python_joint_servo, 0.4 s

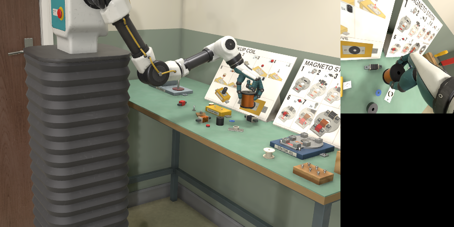R joints 25 6 83 -18 -79 38, 556 -340 125, 0 -1 -100, 76 -65 0, 42, tips 15 15 124, 24 73 125, 6 72 126, -10 42 56, -22 41 51. Torso joints 445. Base. Camera -690 -1610 569, 54 79 -29, 83 -56 3
arm.servo_j([0.440, 0.105, 1.451, -0.312, -1.383, 0.666])
arm.gripper.move(0.042)
arm.move_thumb(0.015, 0.015, 0.124)
arm.move_index(0.024, 0.073, 0.125)
arm.move_middle(0.006, 0.072, 0.126)
arm.move_ring(-0.010, 0.042, 0.056)
arm.move_little(-0.022, 0.041, 0.051)
torso.move(0.445)
base.move(0.000, 0.000, 0.000)

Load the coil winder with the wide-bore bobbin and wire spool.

arm.servo_j([0.587, -0.040, 1.381, -0.255, -1.353, 0.331])
arm.gripper.move(0.028)
arm.move_thumb(0.016, 0.036, 0.120)
arm.move_index(0.023, 0.062, 0.123)
arm.move_middle(0.006, 0.061, 0.122)
arm.move_ring(-0.011, 0.044, 0.055)
arm.move_little(-0.021, 0.041, 0.051)
